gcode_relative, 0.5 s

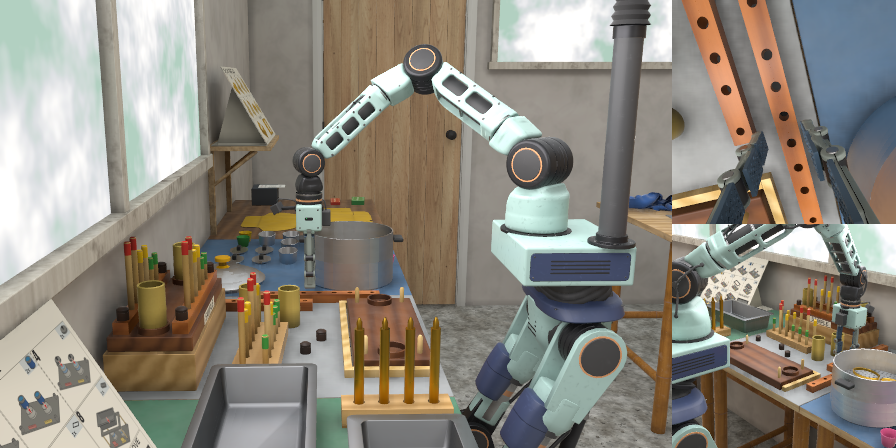R 527 -154 65, 0 1 -100, 1 -100 -1, 43. Base. Camera 490 1442 541, -2 -98 -21, -100 2 0

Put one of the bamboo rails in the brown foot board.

G91 G1 X-0.9 Y-1.0 Z-24.4 A-0.2 B0.3 C-0.2 S43.2
